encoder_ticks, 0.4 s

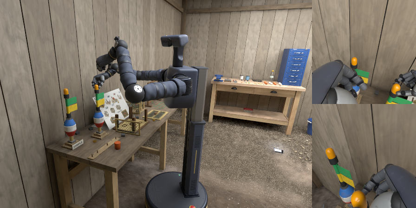R joints 79 48 -65 105 -115 55 -97, 619 -102 1150, 13 70 -71, 99 -17 1, 10, tips 17 30 124, 16 65 125, 6 45 63, -10 42 56, -22 42 51. L joints 86 33 -43 107 70 -90 83, 539 54 1293, 6 -64 -77, -100 -9 0, 19, tips 15 -23 125, 15 -72 126, 6 -43 74, -10 -40 66, -22 -40 59. Torso joints 720. Base. Camera 376 1264 1428, -14 -95 -29, -99 14 2
2943,2597,1306,3240,742,2676,945,10,17,30,124,16,65,125,6,45,63,-10,42,56,-22,42,51,3027,2418,1562,3260,2843,1021,2995,19,15,-23,125,15,-72,126,6,-43,74,-10,-40,66,-22,-40,59,720,0,0,2048

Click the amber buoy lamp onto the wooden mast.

2942,2596,1305,3240,742,2677,946,11,17,28,124,16,67,125,6,44,63,-10,41,56,-21,41,52,3027,2417,1561,3259,2842,1021,2994,19,15,-23,125,15,-72,126,6,-43,74,-10,-40,66,-22,-40,59,720,0,0,2048
